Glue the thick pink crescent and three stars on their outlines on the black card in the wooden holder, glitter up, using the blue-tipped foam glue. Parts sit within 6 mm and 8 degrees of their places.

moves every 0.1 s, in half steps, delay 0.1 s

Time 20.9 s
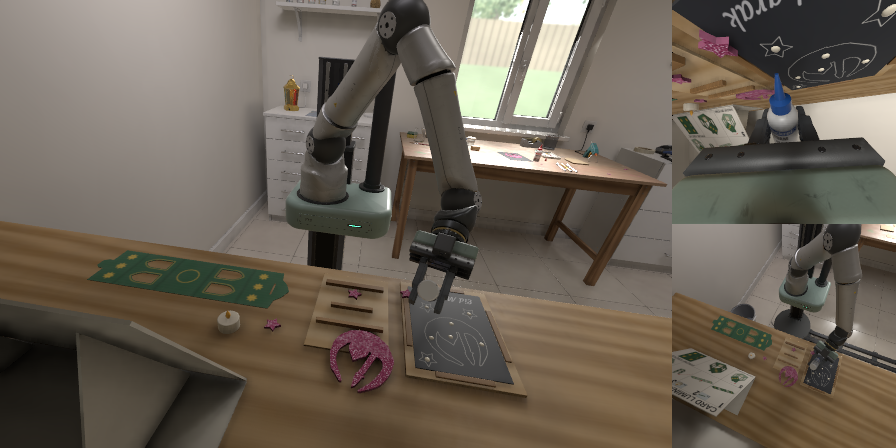C528 R547593350461553425589500454033e534486428

R512498499506486515500
R520496499509474527500
R527494500513464536500
R533492500515458544500
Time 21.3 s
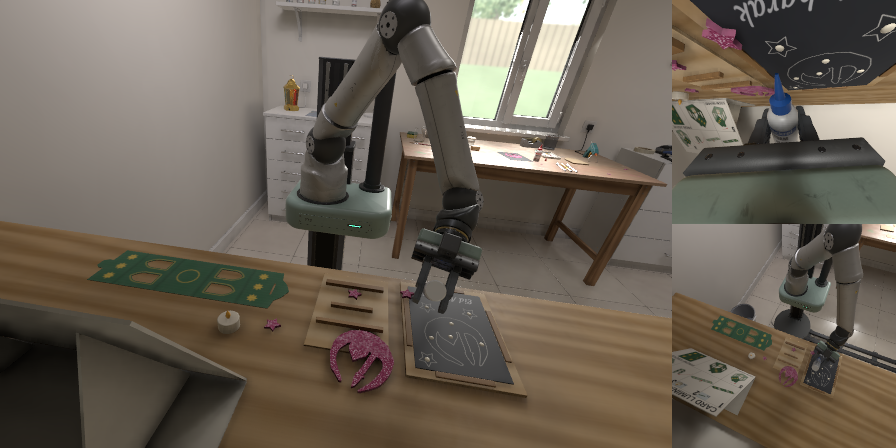C528 R550592350463552423593513464033e535486428

R535492500514456550500
R535494500512456550500
R535494500512456550500
R535494500511456553500
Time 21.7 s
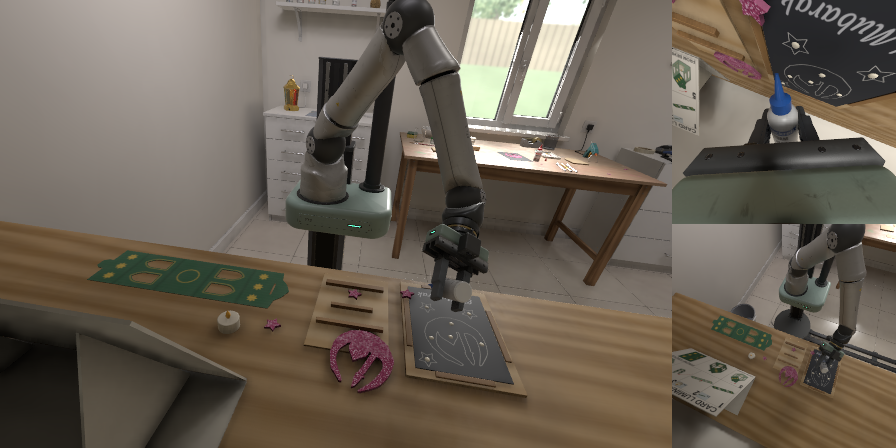C528 R558591350471549418588548498033e537486430

R537494501509456553500
R535494502509456553500
R535494500507458554500
R535496500505458554500
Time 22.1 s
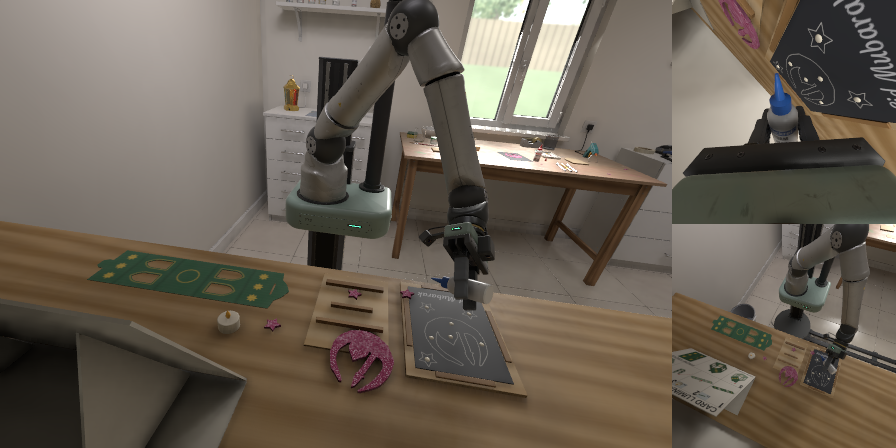C528 R566589350482546413552580531033e540486432

R537496501505458554500
R535494502503460555500
R535496500501460555500
R537498501499460556500
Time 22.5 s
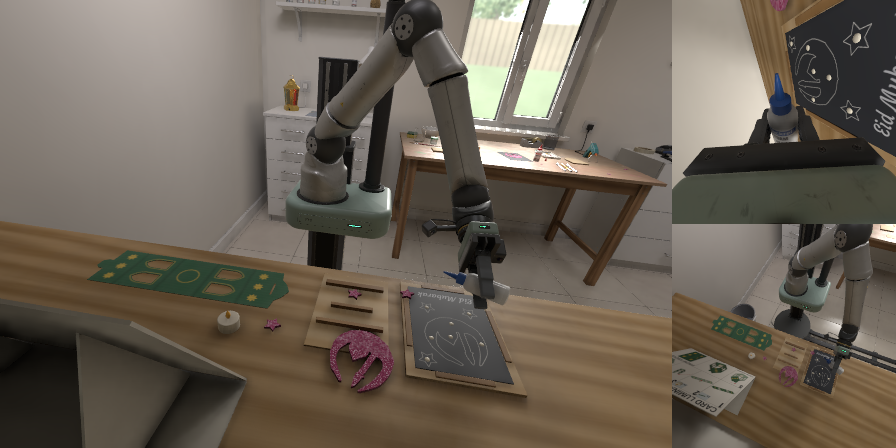C528 R573589350490543410510590542033e542487434

R535498502499462556500
R535498502498462558500
R537498501496462559500
R537498501493462557500
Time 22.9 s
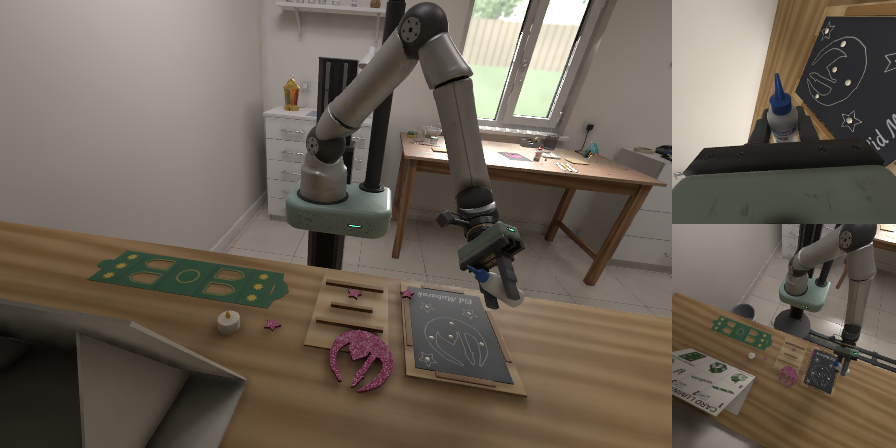C528 R581588350499540409459583537033e546488435

R535500502493462557500
R535500502492462558500
R538500503492464558500
R535500502490464558500
